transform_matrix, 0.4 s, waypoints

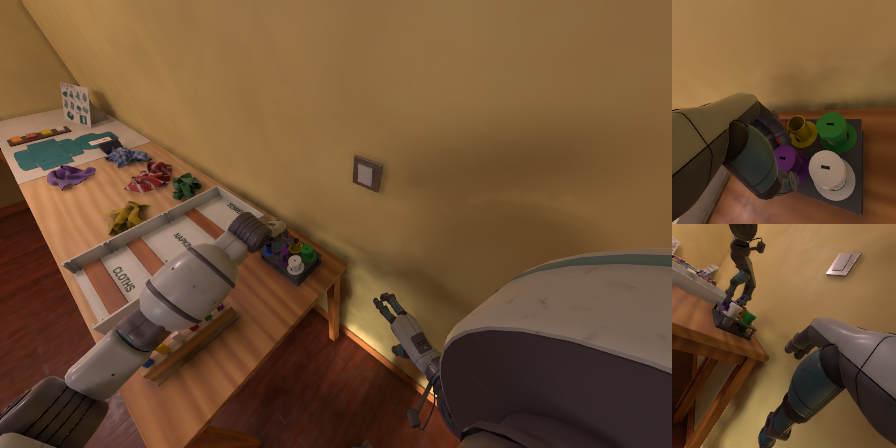R 279 -308 73, 57 -10 -82, 80 -14 58, 119, tips 21 -14 152, 30 130 154, 6 130 154. L 678 -142 102, 1 -1 -100, -86 52 -1, 44, tips 21 -25 153, 34 -89 155, 8 -91 155. Camera 135 -43 742, 61 -37 -70, -52 -85 0
right matrix: 0.173 0.804 0.569 0.279 0.985 -0.143 -0.097 -0.308 0.003 0.577 -0.816 0.073; gripper: 0.119; thumb: 0.021 -0.014 0.152; index: 0.030 0.130 0.154; middle: 0.006 0.130 0.154
left matrix: -0.516 -0.857 0.007 0.678 -0.857 0.516 -0.012 -0.142 0.006 -0.012 -1.000 0.102; gripper: 0.044; thumb: 0.021 -0.025 0.153; index: 0.034 -0.089 0.155; middle: 0.008 -0.091 0.155

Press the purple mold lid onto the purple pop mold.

right matrix: 0.173 0.804 0.569 0.278 0.985 -0.143 -0.097 -0.308 0.003 0.578 -0.816 0.073; middle: 0.006 0.130 0.155
left matrix: -0.516 -0.857 0.005 0.678 -0.857 0.516 0.000 -0.142 -0.002 -0.004 -1.000 0.114; gripper: 0.046; index: 0.034 -0.091 0.155; middle: 0.009 -0.091 0.155
